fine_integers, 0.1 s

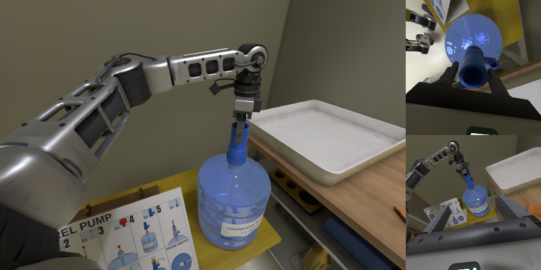R 321 -217 1153, 52 79 -33, 81 -58 -11, 110. L 531 198 1008, 0 0 -100, 95 31 0, 66. Base. Head 34 32. Camera 114 51 1266, 70 48 -53, 57 -82 0
32149,-21672,115318,-19586,-9165,-13087,11000,53063,19752,100778,-18397,-25445,25,6568,0,0,0,6017,5615

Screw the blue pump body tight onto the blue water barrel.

32150,-21670,115317,-19587,-9166,-13086,11000,53046,19733,100782,-18162,-25612,31,6568,0,-1,5,5994,5611
